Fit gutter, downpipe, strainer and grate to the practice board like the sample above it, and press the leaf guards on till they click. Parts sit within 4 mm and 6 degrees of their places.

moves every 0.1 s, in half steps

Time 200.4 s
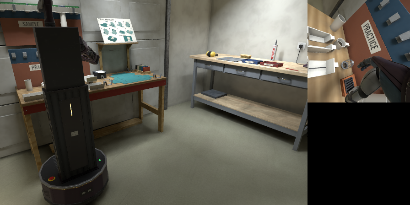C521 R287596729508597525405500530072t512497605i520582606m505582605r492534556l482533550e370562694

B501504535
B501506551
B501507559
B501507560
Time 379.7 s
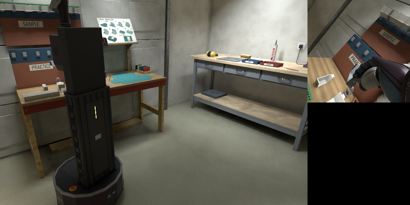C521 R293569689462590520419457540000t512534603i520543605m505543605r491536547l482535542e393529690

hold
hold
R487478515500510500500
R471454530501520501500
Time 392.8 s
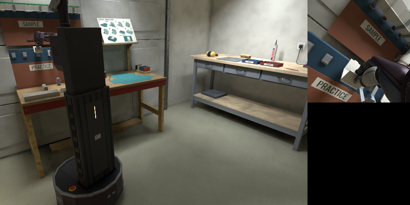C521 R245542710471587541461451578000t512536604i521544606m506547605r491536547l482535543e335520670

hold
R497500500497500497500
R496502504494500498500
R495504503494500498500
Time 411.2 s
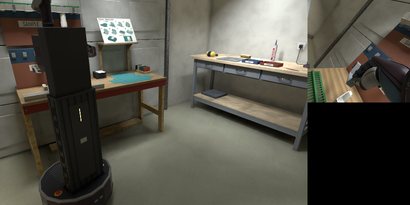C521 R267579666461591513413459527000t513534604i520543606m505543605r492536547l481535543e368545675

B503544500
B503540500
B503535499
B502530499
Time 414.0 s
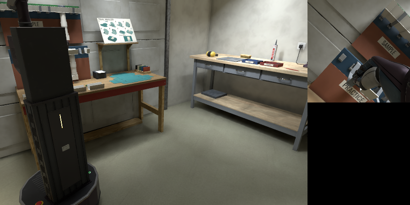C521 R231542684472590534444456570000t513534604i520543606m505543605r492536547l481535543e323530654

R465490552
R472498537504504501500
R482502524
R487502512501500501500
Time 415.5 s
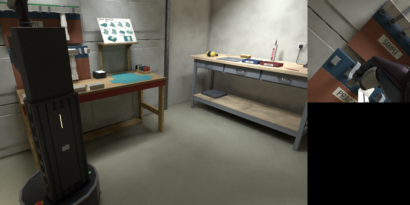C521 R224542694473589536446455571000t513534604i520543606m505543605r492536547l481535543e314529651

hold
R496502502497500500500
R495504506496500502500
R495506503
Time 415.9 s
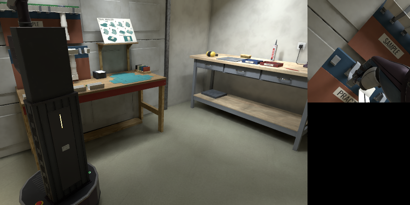C521 R224542695472590534446456572000t513533604i520542606m505543605r492536547l481535543e313529650

R499506499
R500508497499500499500
R501508499497498497500
R500506497
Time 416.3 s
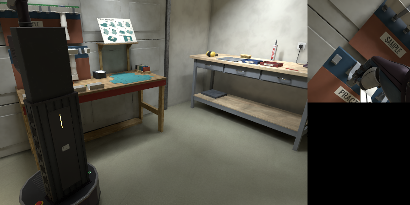C521 R223544696473590533446457572000t513533604i520542606m505543605r492536547l481535543e313529650

hold
hold
hold
R500504497491502495500
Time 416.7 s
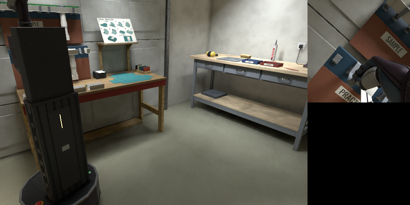C521 R223545696473591532445458573000t513533604i520542606m505543605r492536547l481535543e313529650

R499510499484504491500
R497516497484502491500
R500518497490500494500
R503520497497500497500
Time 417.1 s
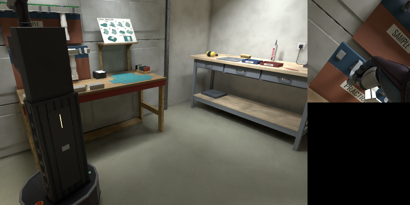C521 R223549696479595523444469577000t513533604i520542605m505543605r492536547l481535543e309528648

R503520497503500500500e507504504
R501516496504500501500e510504504
R501510496503500503500e509510502
hold
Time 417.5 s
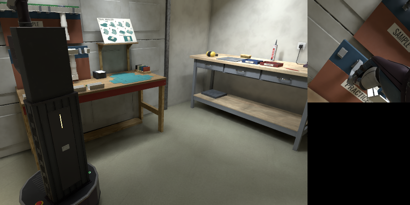C521 R223552696477594526445466576000t513533604i520542605m505542605r492536547l481535543e311530649

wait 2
R501498496t507538476i492478487m498481487
Rt502514495i497492497m499493496
Rt500499500i500501500m500501500
R501496496t500497500i500503500m500503500
Rt500496500i501507501m500505500
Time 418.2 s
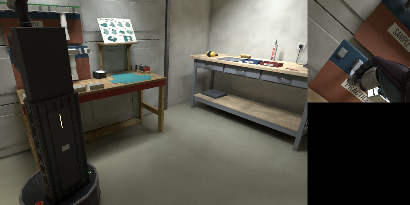C521 R223552696477594525445466576003t513530604i520545606m505545605r492536547l481535543e311530649

Rt500485499i501518498m500517499r500498502l501498502
Rt500487500i500518499r500497503l500499502
Rt500491500i499511499m500511500r500499504l500499504
Rt500498500r500500503l500499502
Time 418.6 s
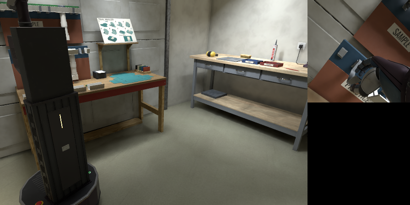C521 R223552696477594525445466576031t513517604i520562605m505561605r492534550l482534546e311530649

R505484494501500501500r500500502l501498503
R513460485i500499500r500500502l501499503
R533448478503500500500l500500503
R556456470506500502500r500500502l500500502
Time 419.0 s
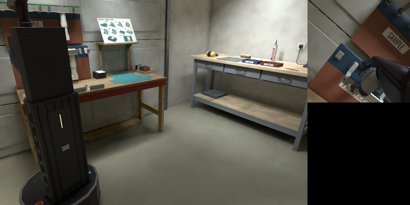C521 R228544693477593527445464575030t513518604i520561605m505561605r492534553l482533549e315528651

R569492470507500504500
R566544473506500502500r500500502e579530522
R557582475504500501500e573542514
R550598477504500501500e566548508
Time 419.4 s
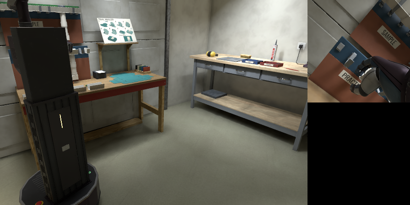C521 R241554688474591532446459574030t513518604i520561605m505561605r492534555l482532550e331534656

R547602480504500501500e560548502
R544600480504500501500
R543600482504498501500
R543600482503500503500
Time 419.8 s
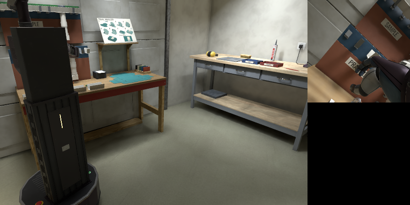C521 R250576685473590535446456572030t513518604i520561605m505561605r492534555l482532550e342544655

R542602483503500503500
R540600482504500501500e535538488
R540600482504500501500e530536487
R537600482504500501500e526540483
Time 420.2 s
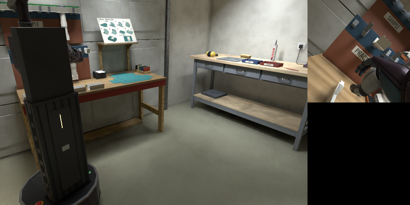C521 R259597682472588537447453571030t513518604i520561605m505561605r492534555l482532550e350553653

R531596490504500501500e516540482
R521588495
R511572499
R503550503
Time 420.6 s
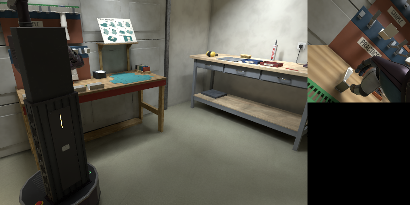C521 R263614681471588539447452570030t513518604i520561605m505561605r492534555l482532550e351561649

R497528503501500501500
R496514502
R500506500
hold
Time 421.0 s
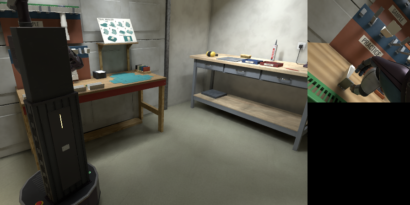C521 R263618682471587539448451570030t513518604i520561605m505561605r492534555l482532550e350563648

hold
R499498499
hold
R497504500t500504500i500495500m500495500
R495516503
R493526505i500495500m500495500
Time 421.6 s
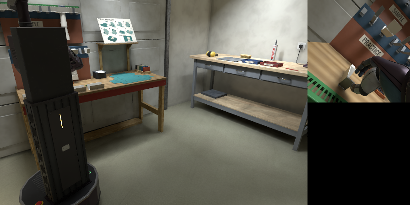C521 R262619683471587539447451570024t513521604i520557605m505557605r492534555l482532550e349564647

R495530506t500503500i500495500m500495500
R495528506t500503500i500495500m500495500
R497520503i500495500m500495500
R497510500t500503500i500495500m500495500
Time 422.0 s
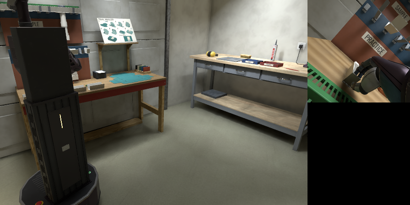C521 R261625684471587539448451570015t513524604i520552605m505552605r492534555l482532550e346567646

Rt500503500i500495500m500495500
Rt500503500i500495500m500495500
Rt500504500i500495500m500495500
Rt500504500i500495500m500495500
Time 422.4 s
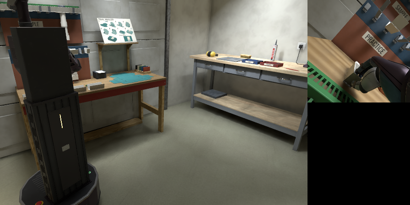C521 R261625684471587539448451570006t513527604i520546606m505546605r492534555l482532550e346568645

Rt499504501i500496500m500496500
Rt499504501
Rt501509497i498494498m500495497
Rt504529484i495484492m499486490r500500498l500501498
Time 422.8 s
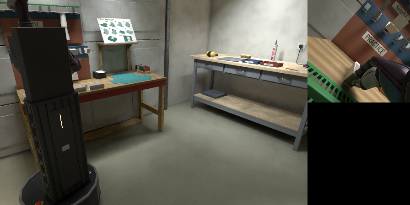C521 R261625684471587539448451570001t513530605i521543606m505543606r492534555l482532550e346568645

R500488500t508543467i492476485m498478483l501500498
R501468499t509545462i492475483m497476481r500500498l501500498
R496442496t509545463i492474483r500500498l501500498e510468519
R488420489t509544464r500500498e508458524
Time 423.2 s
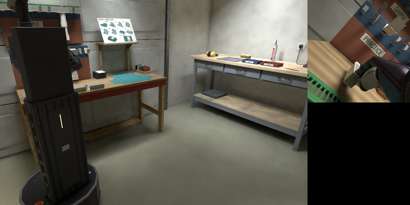C521 R261619684471587539448451570000t513533603i520542605m505542605r492534553l483533548e348564647

R476406484t509543464m497475481r500500498l500500498e500460521
R465402477501498501500i491473482r500500498l500500498e488466516
R454402470e477470514
R451400467504500501500r500500498l500500498e468472512
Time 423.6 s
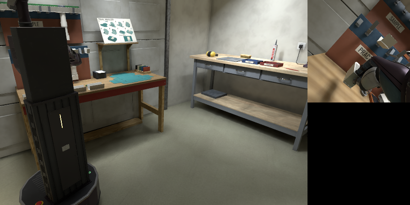C521 R254599680470587539448450569000t513533603i520542605m505542605r492534550l482533545e345557651

R450402466e461472511
R451400467501500501500e458470508
R450400469501500501500r499501498l500501499e452470506
R449400470503500503500e449468503
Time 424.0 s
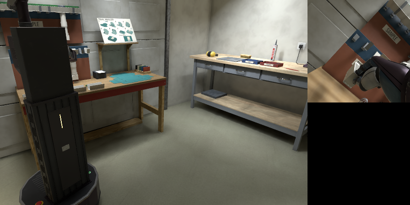C521 R243578673469586541448449569000t513533603i520542605m505542605r492534549l482533544e336551653

R447400472e443464500
R446402476503500503500e440460498
R442404484
R437404489503500503500
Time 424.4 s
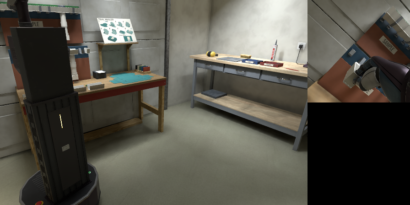C521 R232558669468585542449447568000t513533603i520542605m505542605r491535547l482534543e323542652

R434414502
R430426518
R433446536501500501500
R438468549e448470475
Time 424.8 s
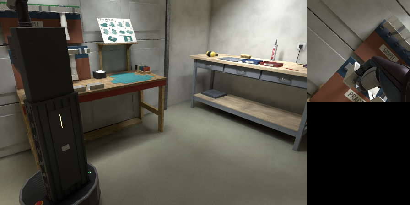C521 R217543673468585543449447568000t513533603i520542605m505542605r491535547l482534543e309534647

R450488547e459480477
R467496537503500503500e472486483
R482502524e482494490
R491500513e493500493
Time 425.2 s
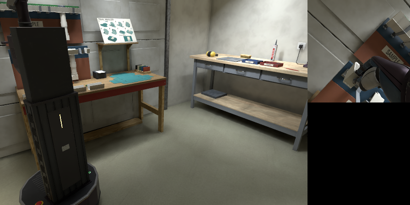C521 R209541681467584543449446567000t513533603i520542605m505542605r491535547l482534543e302530643

R496502504
hold
hold
hold
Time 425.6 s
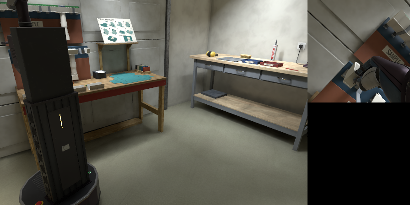C521 R208542682467584543450446567000t513533603i520542605m505542605r491535547l482534543e302531643

R497502503496496496500
R494504510488494492500
R493504507
R497506500496498499500
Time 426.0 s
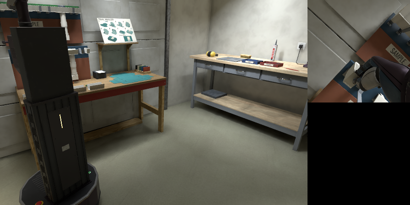C521 R207543684469587538446451568000t513533603i520542605m505542605r491535547l482534543e300529642

R500508497499500499500
R501510499497500497500
hold
hold
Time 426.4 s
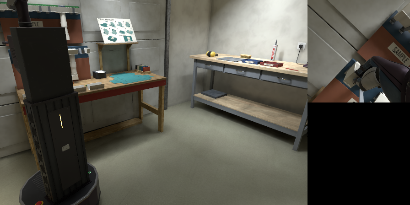C521 R207545684470588536445453569000t513533603i520542605m505542605r491535547l482534543e300530642

R500500497
hold
R500500497499500499500
R500506500490500494500
R499510501482500487500
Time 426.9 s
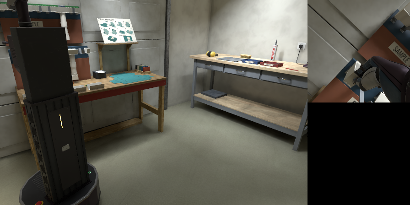C521 R207545684471590534444456570000t513533603i520542605m505542605r491535547l482534543e299529641

R497516500484500488500
R499520499491500492500
R500520497
R502518494
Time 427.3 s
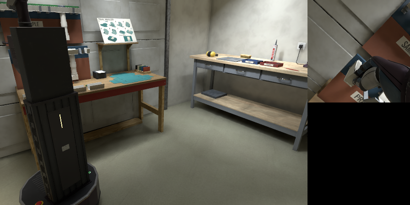C521 R207550684477594526442465573000t513532603i520541605m505541605r491535547l482534543e296529639

R501516496503500503500
R501510496504500504500
R501504496
hold
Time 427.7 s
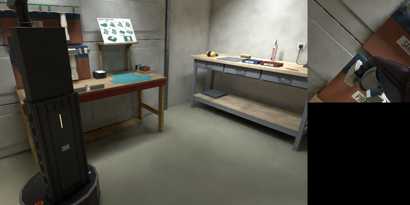C521 R207552684476593528442463573000t513532603i520541605m505541605r491535547l482534543e297531640

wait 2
Rt503527487i496486493m498487492r500501500
R501496496t500501500i500499500m500499500r500500499
Rt500498500i500502500m500502500r500499500
Rt500497500i501504500m499504500r500499500
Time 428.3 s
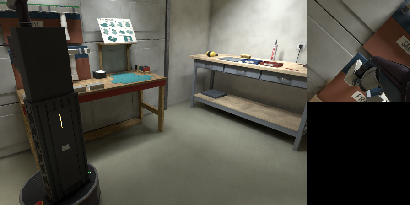C521 R207552684476593528442463573000t513530604i520543606m506542605r491535547l482534543e297531640

Rt500491499i501512499m500512499r500500501l500500501
Rt500484500i501521499m500519499r500500503
Rt500489500i500520498m500515500l500499504
Rt500495501i499510499m500508501r500499505
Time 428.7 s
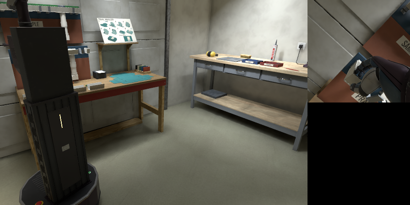C521 R207552684476593528442463573030t513517604i521560605m505559604r491534550l482534545e297531640

Ri499501500
R509486492t500489500i500509500m500512500r500500504
R524464482t500478500i500522501m500523500r500500502l501500501
R551466473t500474499i500526499m500526500r500500502l501500501
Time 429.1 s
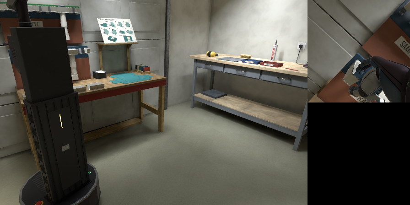C521 R209549682476593528442463573052t513507605i520572606m505572606r492534554l482533547e300530642

R583492464499500499500i500517498l500500501e582514552
R603514463497502497500l500500501e602516554
R605522463l500500502e603498546
R607526464498500496500e604482539
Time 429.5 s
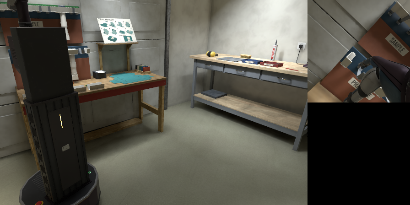C521 R229550676476593528443463573081t513490603i520588605m505589606r492534555l482533549e319532652

R606534468497500495500e604472531
R605542478e599476521
R604546485496500496500e598492513
R603550493496500496500e602508505
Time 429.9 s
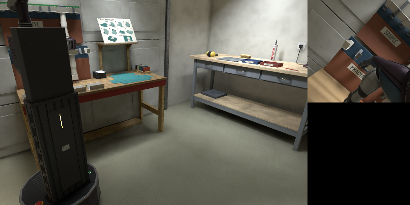C521 R251558671478594527442465574081t513489603i520588605m505589605r492533555l482533550e341529657

R602554497496500496500e603514498
R601558501e597516490
R598560504497502497500e597514484
R595560507497502497500e594508479
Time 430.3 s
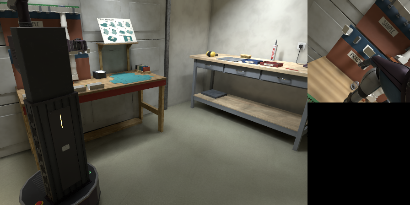C521 R272570672479594526442467575081t513489603i520588605m505589605r492533555l482533550e362532656

R594564512497500497500e592508472
R593564513497500497500e586500470
R593562513497500497500
R591562512497500497500
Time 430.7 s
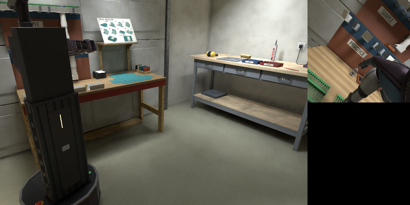C521 R292583675481595524442469575081t513489603i520588605m505589605r492533555l482533550e380532650

R591562512497502497500
R592564515497502497500
R592564515
R592564515498500496500
